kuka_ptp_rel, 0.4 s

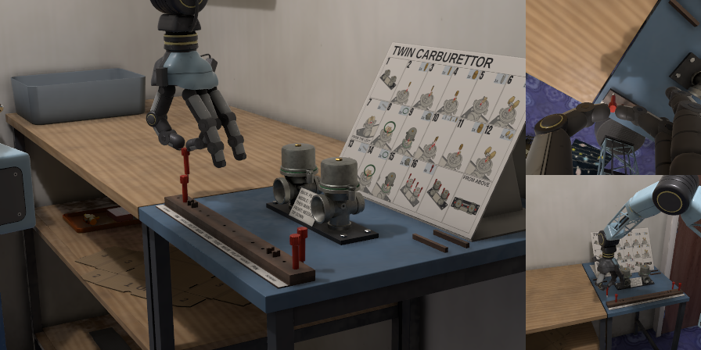R joints -60 49 -43 98 43 50 69, 661 352 904, 0 1 -100, 33 -94 -1, 7, tips 0 -17 158, 30 96 176, 0 13 160, -30 95 176. Torso joints 510. Base. Camera -172 -953 1232, 59 77 -24, 79 -62 -3

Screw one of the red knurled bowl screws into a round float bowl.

PTP_REL {A1 7.80, A2 -3.57, A3 8.30, A4 -1.29, A5 -9.66, A6 -1.41, A7 -33.86}
GRIP(0.0)
